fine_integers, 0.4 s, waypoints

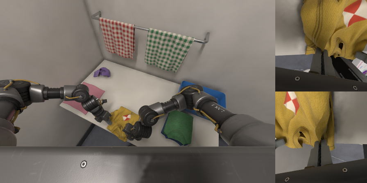R 266 67 59, 11 43 -90, -41 -80 -43, 3. L 333 193 58, -26 -35 -90, -35 -83 43, 3. Base. Head 0 56. Camera 121 1 759, 56 0 -83, 0 -100 0
26572,6716,5908,-26154,6055,-117,316,33318,19252,5826,26569,-5628,-2627,330,0,0,0,8,9767

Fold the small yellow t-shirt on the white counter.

26498,6693,5915,-26234,5873,-158,113,33355,19453,5878,26584,-5675,-2565,262,0,0,2,0,9767
